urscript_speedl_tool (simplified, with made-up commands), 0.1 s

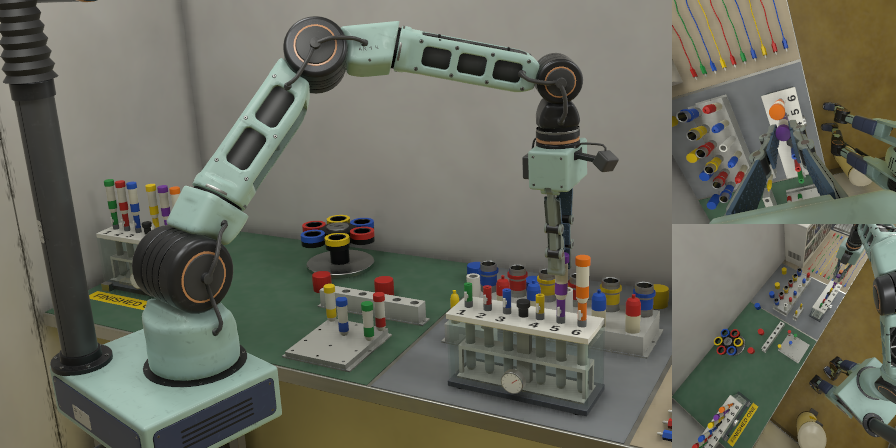R 307 536 1333, 2 100 -1, -53 0 -85, 19. Base. Camera 1640, -2 32 95, 100 7 0

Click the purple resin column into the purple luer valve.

speedl(in_tool([0.000, 0.000, 0.010, 0.03, -0.01, 0.00]), a=5)
rq_move(195)
set_base([0.000, 0.000, 0.00])
